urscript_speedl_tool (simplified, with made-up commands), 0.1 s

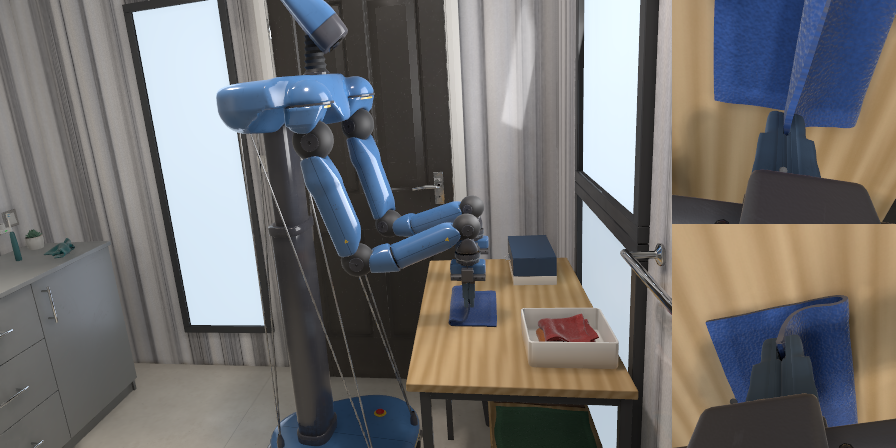R 317 641 1442, -1 100 1, -96 -1 27, 4. L 386 640 1661, -1 100 0, -96 -1 27, 3. Base. Camera 712, -3 25 97, 99 11 0

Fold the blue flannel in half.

right: speedl(in_tool([-0.002, -0.064, 0.057, -0.23, -0.01, -0.10]), a=5)
right: rq_move(244)
left: speedl(in_tool([-0.001, -0.067, 0.057, -0.22, -0.04, 0.02]), a=5)
left: rq_move(246)
set_base([0.000, 0.000, 0.00])
